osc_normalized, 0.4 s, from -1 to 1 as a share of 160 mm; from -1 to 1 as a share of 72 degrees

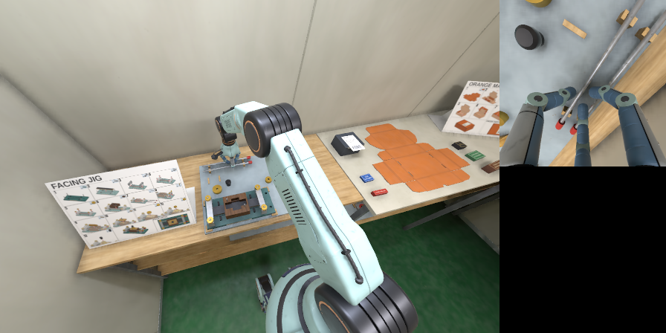R 601 151 57, 0 0 -100, 100 0 0, 24, tips 0 -20 147, 17 10 147, -17 10 147. Base. Camera 44 192 734, 59 -15 -79, -24 -97 0

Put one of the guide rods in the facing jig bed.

[0.006, 0.002, -0.120, 0.000, 0.000, 0.004, 0.66, 0.000, 0.000, 0.000, 0.000, 0.000, 0.000, 0.000, 0.000, 0.000, 0.000, 0.000, 0.000]
